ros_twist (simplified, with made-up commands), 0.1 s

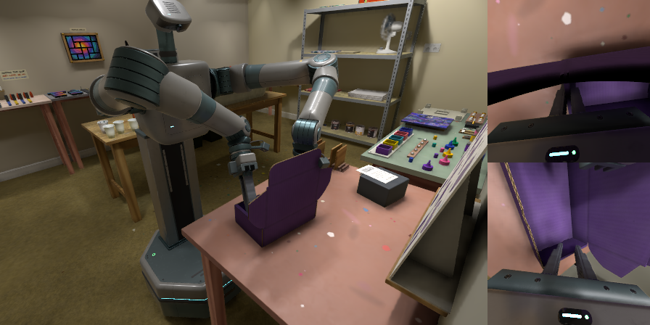R 574 -64 69, 55 -26 -79, 73 -32 61, 32. L 598 129 14, 0 -1 -100, -11 -99 1, 10. Base. Camera 999 -449 524, -68 58 -45, 66 75 -3

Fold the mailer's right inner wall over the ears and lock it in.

right_twist: {linear: {x: 0.000, y: 0.000, z: 0.000}, angular: {x: 0.00, y: 0.00, z: 0.00}}
right_gripper: {position: 0.027}
left_twist: {linear: {x: 0.000, y: 0.000, z: 0.000}, angular: {x: 0.00, y: 0.00, z: 0.00}}
left_gripper: {position: 0.000}
cmd_vel: {linear: {x: 0.000, y: 0.000}, angular: {z: 0.00}}
